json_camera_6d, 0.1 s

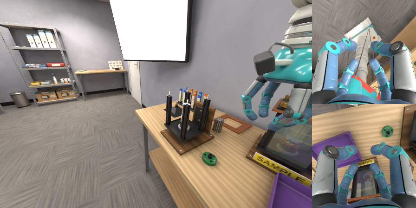R 231 28 212, 0 91 42, 45 -38 81, 35, tips 0 -24 123, 24 0 123, 0 24 123, -25 0 123. L -351 -40 50, -2 92 40, -29 -39 87, 35, tips 0 24 123, 24 0 123, 0 -25 123, -24 0 123. Base. Head -7 24. Camera 1168, 0 -91 -41
{"right": {"position": [0.231, 0.028, 0.212], "rotation": [-0.891, -0.189, 0.413, 0.454, -0.379, 0.806], "gripper": 0.035, "thumb": [0.000, -0.024, 0.123], "index": [0.024, 0.000, 0.123], "middle": [0.000, 0.024, 0.123], "ring": [-0.025, 0.000, 0.123]}, "left": {"position": [-0.351, -0.040, 0.050], "rotation": [-0.956, 0.102, -0.276, -0.294, -0.390, 0.873], "gripper": 0.035, "thumb": [0.000, 0.024, 0.123], "index": [0.024, 0.000, 0.123], "middle": [0.000, -0.025, 0.123], "ring": [-0.024, 0.000, 0.123]}, "base": [0.000, 0.000, 0.000], "head": [-0.123, 0.422]}

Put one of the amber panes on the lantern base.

{"right": {"position": [0.230, 0.028, 0.213], "rotation": [-0.891, -0.187, 0.414, 0.454, -0.378, 0.807], "gripper": 0.035, "thumb": [0.000, -0.024, 0.123], "index": [0.024, 0.000, 0.123], "middle": [0.000, 0.025, 0.123], "ring": [-0.025, 0.000, 0.123]}, "left": {"position": [-0.351, -0.040, 0.051], "rotation": [-0.956, 0.102, -0.276, -0.294, -0.389, 0.873], "gripper": 0.035, "thumb": [0.000, 0.023, 0.123], "index": [0.024, 0.000, 0.123], "middle": [0.000, -0.025, 0.123], "ring": [-0.024, 0.000, 0.123]}, "base": [-0.011, 0.001, -0.055], "head": [-0.122, 0.422]}
